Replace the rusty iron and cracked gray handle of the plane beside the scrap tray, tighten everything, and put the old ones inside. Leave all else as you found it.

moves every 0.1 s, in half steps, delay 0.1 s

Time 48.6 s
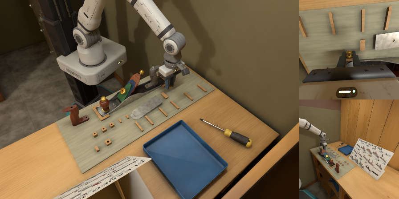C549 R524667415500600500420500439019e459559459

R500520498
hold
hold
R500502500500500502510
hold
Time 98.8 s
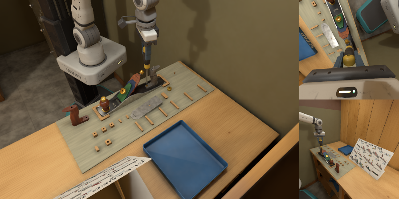C549 R496624416500600500456500590031e430545477

R502500498500372500500
R502500500500374500500
R502502500500374500500
R502500500500372500500
R502500500500382500500
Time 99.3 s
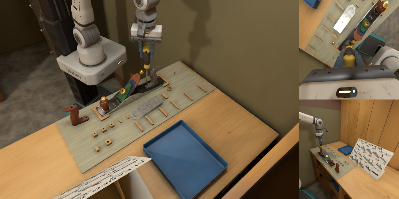C549 R497624416499600500400499500031e430545476

R502492500500430500500
R500482500500490500500
R498482500500556500500
R498490500500600500500
R498498500500622500500
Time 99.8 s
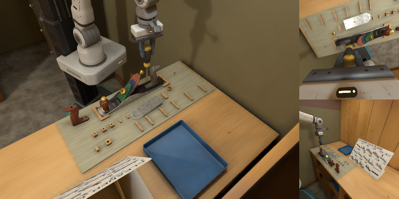C549 R497621416499600500407500463031e430545476

R498500500498626500500
R498500502498626500500
R498500502500626500500
R498502502500628500500
R500502502500628500500
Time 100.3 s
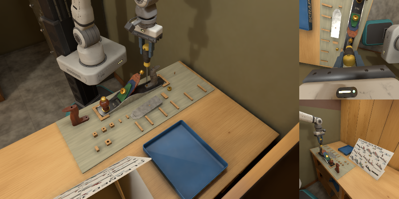C549 R497621416499600500424500565031e429545477

R500502502500626500500
R500502500500626500500
R500502500500628500500
R502502500500628500500
R502502500500628498500
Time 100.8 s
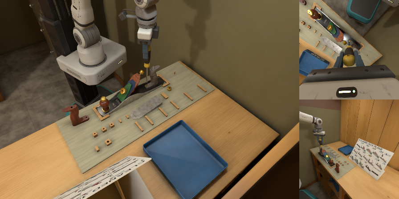C549 R497622417499600500526500597031e430545477

R500502500500618498500
R500504502500576500500
R500504502500532500500
R500504502
R496500502
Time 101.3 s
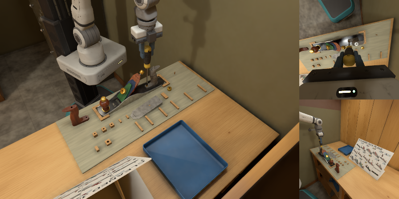C549 R497623417499600500587500549031e430545477

R496500504
R496500504
R497500506
R497500506
R497500506
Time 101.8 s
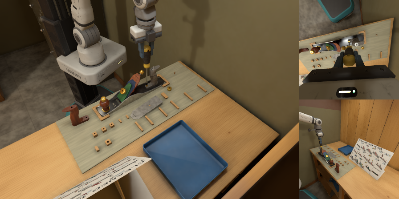C549 R496623417500600499587500549031e429545478

R497500506
R500502500504492502500
R505504491502486502500
R505502489500488502500
hold
